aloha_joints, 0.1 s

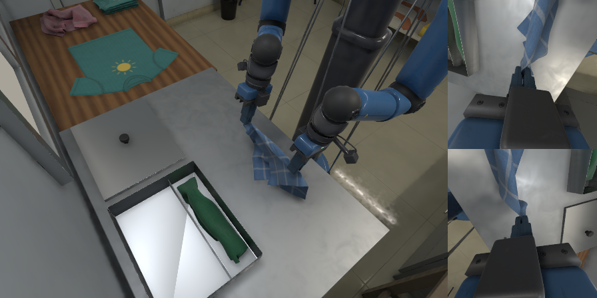R joints -32 -16 132 -7 -104 -50, 333 -88 126, 24 1 -97, 95 -19 23, 2. L joints -17 -13 130 1 -103 -82, 372 123 127, 22 -9 -97, -96 16 -23, 8. Torso joints 730. Base. Camera 787 235 729, -43 -39 -81, -69 72 2
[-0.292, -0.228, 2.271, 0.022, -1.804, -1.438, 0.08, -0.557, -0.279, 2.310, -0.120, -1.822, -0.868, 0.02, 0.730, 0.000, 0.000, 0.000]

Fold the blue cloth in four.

[-0.315, -0.290, 2.225, 0.003, -1.752, -1.423, 0.00, -0.603, -0.320, 2.250, -0.097, -1.779, -0.807, 0.00, 0.730, 0.000, 0.000, 0.000]
